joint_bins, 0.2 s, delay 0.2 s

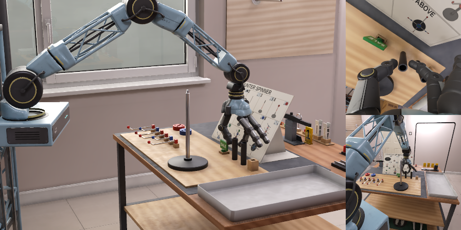R joints -13 53 4 77 -4 51 55, 837 205 90, 0 0 -100, 79 -61 0, 27, tips 0 -27 176, 30 125 157, 0 24 178, -30 124 157. Torso joints 480. Base. Camera 564 -1870 702, 1 97 -24, 100 -1 -1

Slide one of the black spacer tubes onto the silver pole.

128 126 128 128 128 130 128 8 128 129 128 128 128 128 128 127 128 128 128 128 128 128 128 128
